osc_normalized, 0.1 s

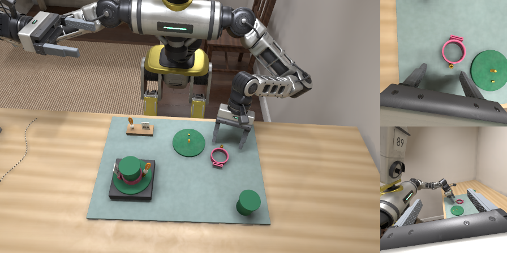R 324 -215 1191, 3 100 -7, 100 -3 6, 110. L 397 205 886, 38 -9 -92, -22 -97 0, 80. Base. Camera 845 50 1567, -59 3 -81, -4 100 7

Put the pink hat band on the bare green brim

[0.000, 0.000, 0.000, 0.000, 0.000, 0.000, -1.00, 0.001, -0.002, -0.006, 0.000, 0.000, 0.000, -0.45, 0.000, 0.000, 0.000]
